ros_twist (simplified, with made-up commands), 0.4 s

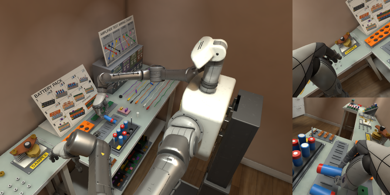R 619 -37 76, -33 3 -94, 5 100 2, 9, tips 16 33 134, 17 69 135, 7 47 72, -11 44 63. L 464 401 247, 0 0 -100, -100 0 0, 104, tips 9 10 133, 25 -112 135, 7 -113 135, -11 -113 131. Base. Camera -19 739 1013, 33 -71 -62, -89 -46 5

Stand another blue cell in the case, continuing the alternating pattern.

right_twist: {linear: {x: -0.026, y: 0.003, z: 0.146}, angular: {x: 0.01, y: -0.68, z: 0.26}}
right_gripper: {position: 0.000}
right_thumb: {thumb_x: 0.005, thumb_y: 0.036, thumb_z: -0.020}
right_index: {index_x: 0.008, index_y: -0.035, index_z: -0.020}
right_middle: {middle_x: 0.000, middle_y: 0.003, middle_z: -0.006}
right_ring: {ring_x: 0.000, ring_y: 0.004, ring_z: -0.005}
left_twist: {linear: {x: 0.000, y: 0.000, z: 0.000}, angular: {x: 0.00, y: 0.00, z: 0.00}}
left_gripper: {position: 0.104}
left_thumb: {thumb_x: 0.000, thumb_y: 0.000, thumb_z: 0.000}
left_index: {index_x: 0.000, index_y: 0.000, index_z: 0.000}
left_middle: {middle_x: 0.000, middle_y: 0.000, middle_z: 0.000}
left_ring: {ring_x: 0.000, ring_y: 0.000, ring_z: 0.000}
cmd_vel: {linear: {x: 0.000, y: 0.000}, angular: {z: 0.000}}
